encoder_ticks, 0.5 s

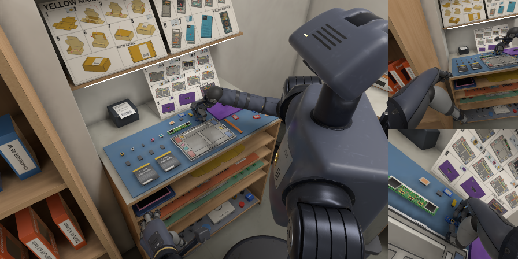R joints -7 46 10 107 21 -77 48, 453 -505 13, -1 1 -100, 75 -66 -1, 9, tips 18 30 106, 18 63 107, 6 44 75, -10 40 66, -22 39 59. L joints -4 33 5 134 71 -71 6, 391 144 145, -4 -56 -83, -84 46 -27, 96, tips 15 12 123, 21 -106 124, 4 -106 125, -13 -107 122, -28 -104 102. Torso joints 686. Camera 219 468 817, 20 -73 -66, -97 -23 -4
1965,2566,2163,3271,2284,1173,2590,9,18,30,106,18,63,107,6,44,75,-10,40,66,-22,39,59,2001,2419,2100,3573,2856,1236,2111,96,15,12,123,21,-106,124,4,-106,125,-13,-107,122,-28,-104,102,686

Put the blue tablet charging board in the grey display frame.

1965,2566,2163,3271,2283,1173,2590,1,18,34,106,19,56,108,6,44,74,-10,40,66,-21,39,59,2001,2419,2100,3573,2856,1236,2111,96,15,12,123,21,-106,124,4,-106,125,-13,-107,122,-28,-104,102,686
